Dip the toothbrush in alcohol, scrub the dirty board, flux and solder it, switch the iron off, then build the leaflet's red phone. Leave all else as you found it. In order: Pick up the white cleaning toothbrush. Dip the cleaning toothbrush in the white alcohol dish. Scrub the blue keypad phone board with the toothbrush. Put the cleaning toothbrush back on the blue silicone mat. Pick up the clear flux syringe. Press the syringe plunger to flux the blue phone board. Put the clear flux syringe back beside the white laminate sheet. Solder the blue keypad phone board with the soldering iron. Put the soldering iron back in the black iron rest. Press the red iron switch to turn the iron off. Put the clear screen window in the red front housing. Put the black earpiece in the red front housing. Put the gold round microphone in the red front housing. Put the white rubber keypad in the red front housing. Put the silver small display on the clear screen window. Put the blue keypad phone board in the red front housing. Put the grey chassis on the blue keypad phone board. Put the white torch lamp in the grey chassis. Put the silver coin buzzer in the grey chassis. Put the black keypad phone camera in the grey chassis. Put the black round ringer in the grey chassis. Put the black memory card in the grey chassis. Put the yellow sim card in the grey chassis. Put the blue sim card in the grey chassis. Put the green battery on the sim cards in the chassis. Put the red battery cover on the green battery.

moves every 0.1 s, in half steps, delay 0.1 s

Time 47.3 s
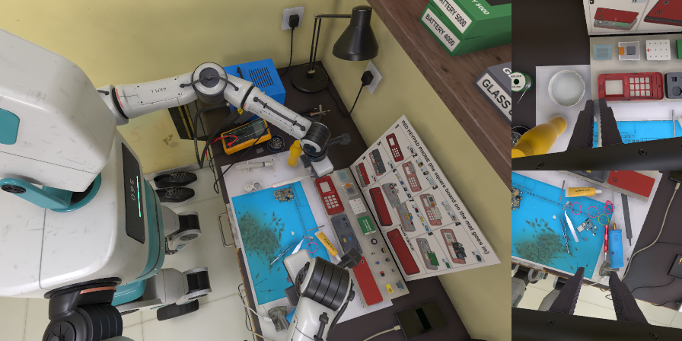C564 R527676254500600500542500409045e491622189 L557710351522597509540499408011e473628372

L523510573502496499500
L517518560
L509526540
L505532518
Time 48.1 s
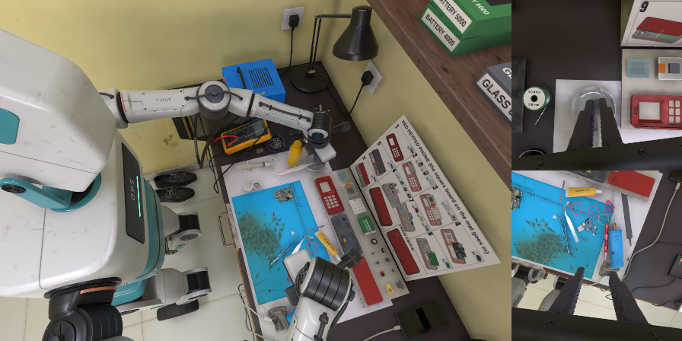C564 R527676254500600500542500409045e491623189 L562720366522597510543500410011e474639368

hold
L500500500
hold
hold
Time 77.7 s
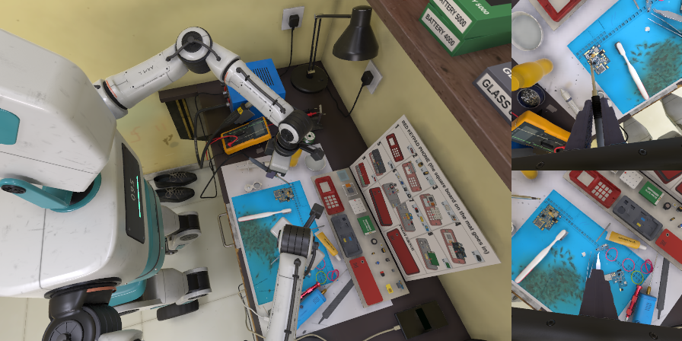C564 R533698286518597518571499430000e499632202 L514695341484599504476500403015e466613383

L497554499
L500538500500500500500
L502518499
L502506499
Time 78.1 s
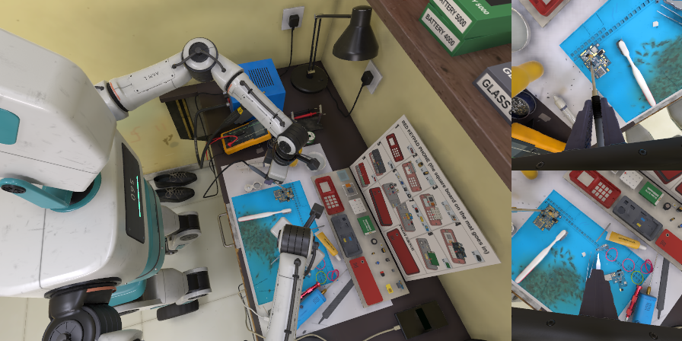C564 R533698286518597518571500430000e499632202 L513706341483599504475500403015e468620383

hold
hold
hold
hold
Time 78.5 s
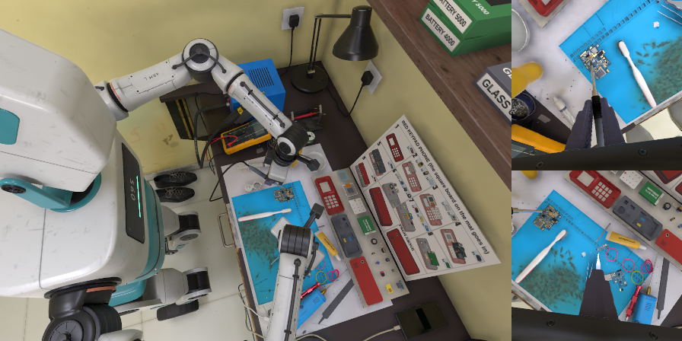C564 R533698286518597518571500430000e499632202 L514706340484599504475500403015e468620383

hold
hold
hold
hold
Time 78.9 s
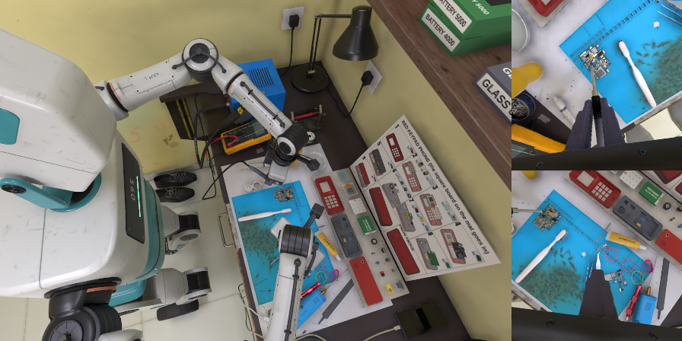C564 R533698286518597518571500430000e499632202 L514706340484599504475500403015e468620383

hold
hold
hold
hold
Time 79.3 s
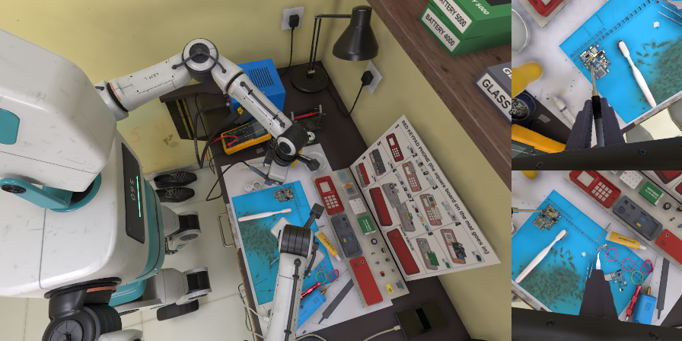C564 R533698286518597518571500430000e499632202 L514706340484599504475500403015e468620383

hold
hold
hold
hold
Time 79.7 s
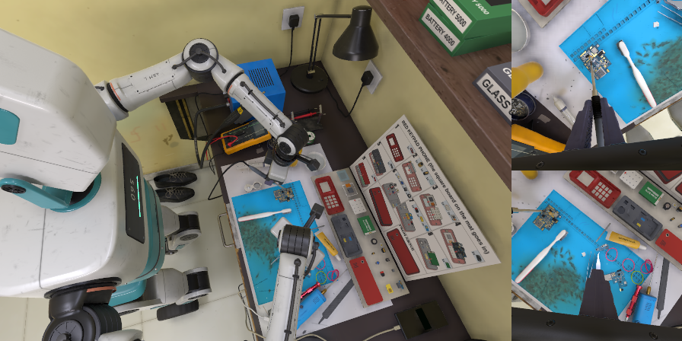C564 R533698286518597518571500430000e499632202 L514706340484599504475500403015e468620383

hold
hold
hold
hold
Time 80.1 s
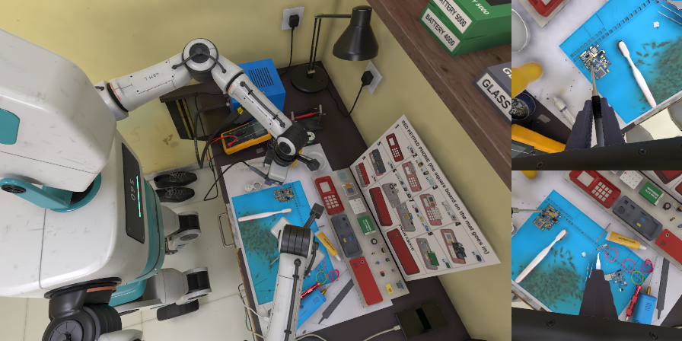C564 R533698286518597518571500430000e499632202 L514706340484599504475500403015e468620383

hold
hold
hold
L500506500501500502500
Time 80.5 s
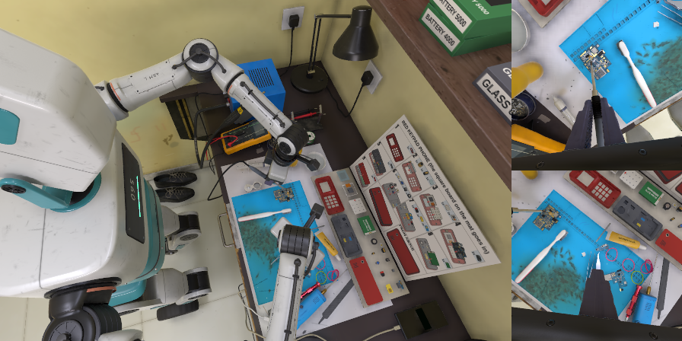C564 R533698286518597518571500430000e499632202 L514706340484599504475500403015e468620383

L500512500
L498512501
L500510500
L500508500
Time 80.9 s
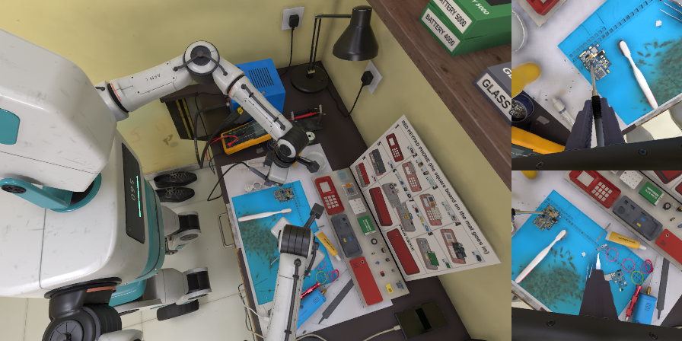C564 R533698286518597518571500430000e499632202 L513708340483598505475500403015e468621382

L500506500
L498504501499500503500
hold
L498504501
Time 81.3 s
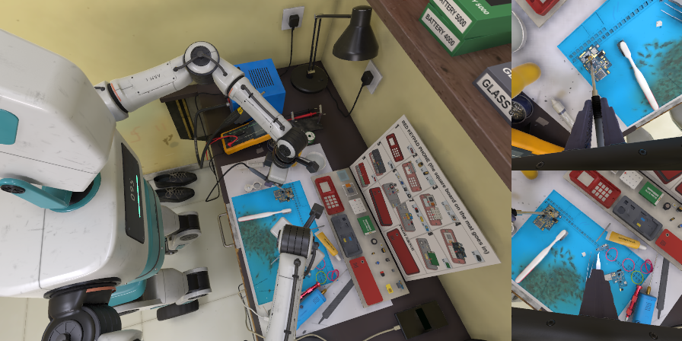C564 R533698286518597518571500430000e499632202 L514709340483599504475500403015e468622382

hold
hold
hold
hold
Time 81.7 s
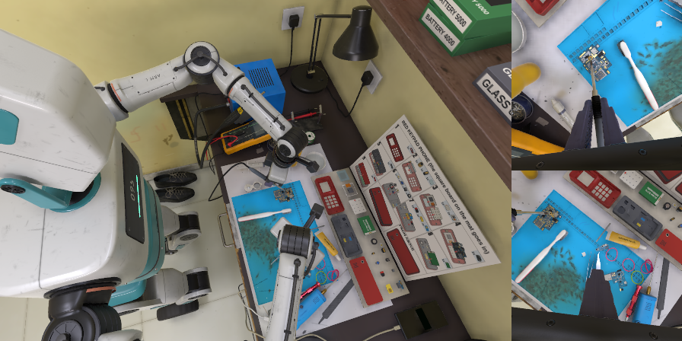C564 R533698286518597518571500430000e499632202 L514709340483599504475500403015e468622382

hold
hold
hold
hold
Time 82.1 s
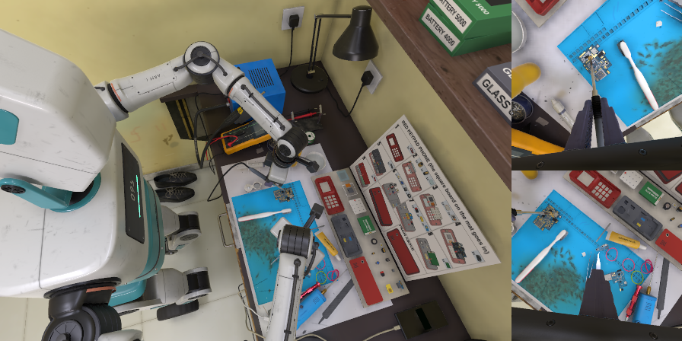C564 R533698286518597518571500430000e499632202 L514709340483599504475500403015e468622382

hold
hold
hold
hold
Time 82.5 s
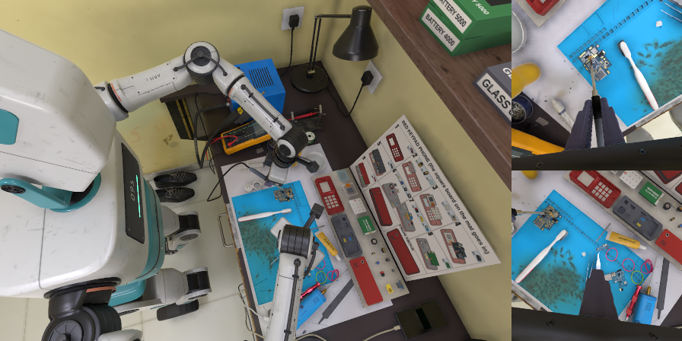C564 R533698286518597518571500430000e499632202 L514709340483599504475500403015e468622382

hold
hold
hold
hold
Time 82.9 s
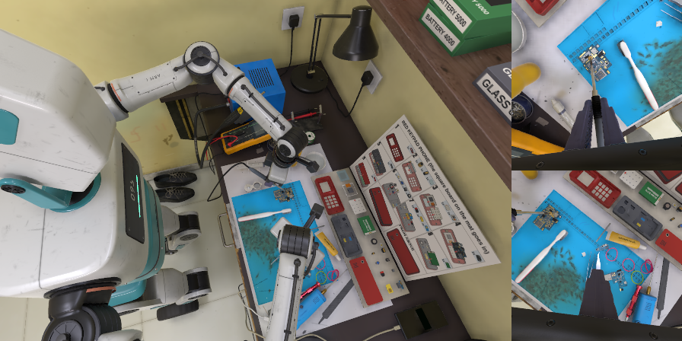C564 R533698286518597518571500430000e499632202 L514709340483599504475500403015e468622382

hold
hold
hold
hold
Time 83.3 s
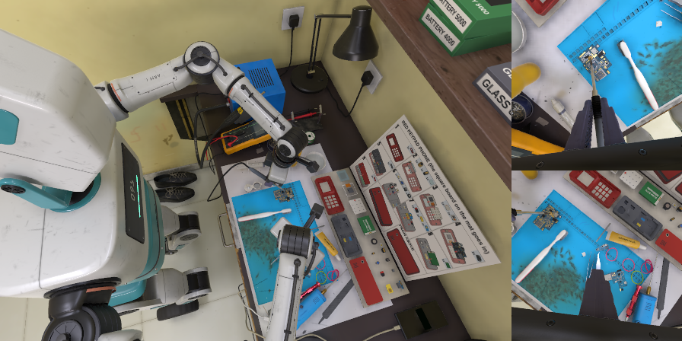C564 R533698286518597518571500430000e499632202 L514709340483599504475500403015e468622382

hold
hold
hold
hold
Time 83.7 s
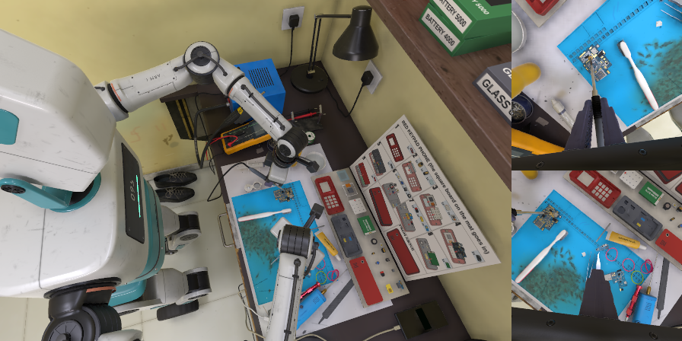C564 R533698286518597518571500430000e499632202 L514709340483599504475500403015e468622382

hold
hold
L498502501
L498490501e501490494
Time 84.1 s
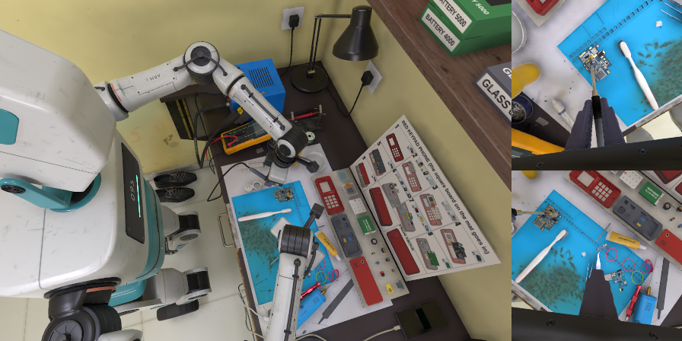C564 R533698286518597518571500430000e499632202 L514709340483599504475500403015e468622382

L498478501
L500468500
L500470500
L500482500
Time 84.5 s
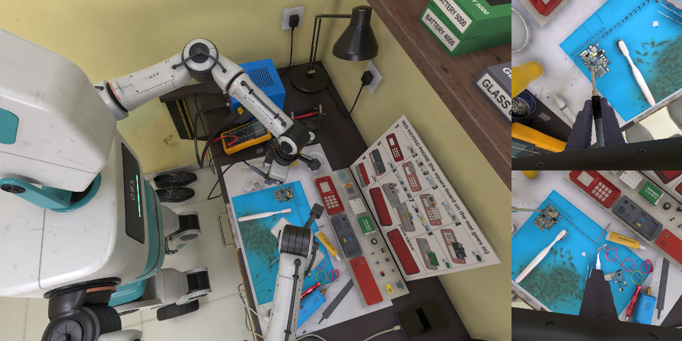C564 R533698286518597518571500430000e499631202 L513704340482598504475500403015e468620382

hold
hold
hold
hold
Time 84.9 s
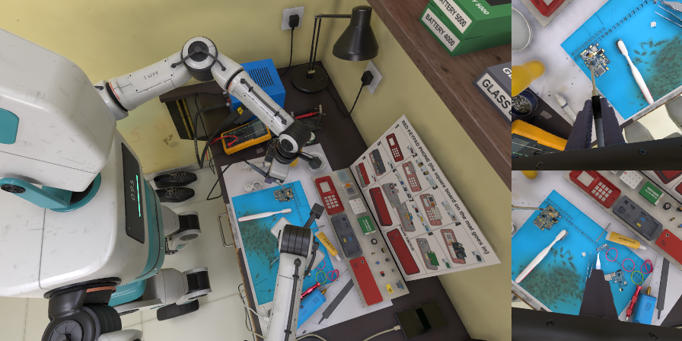C564 R533698286518597518571500430000e499631202 L513703340482598504475500403015e468619382

hold
hold
hold
L500498500
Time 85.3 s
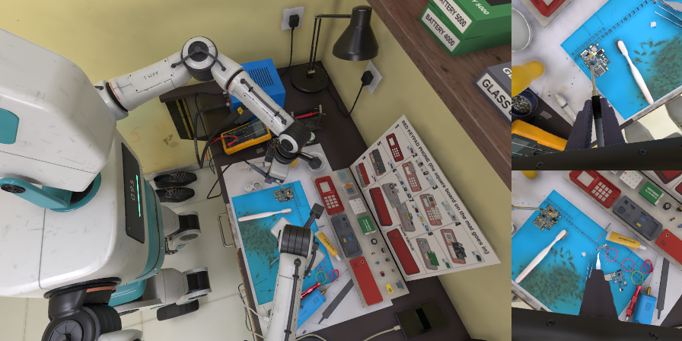C564 R533698286518597518571500430000e499631202 L513703340482598504475500403015e468619382

hold
hold
L500486500
L501468502
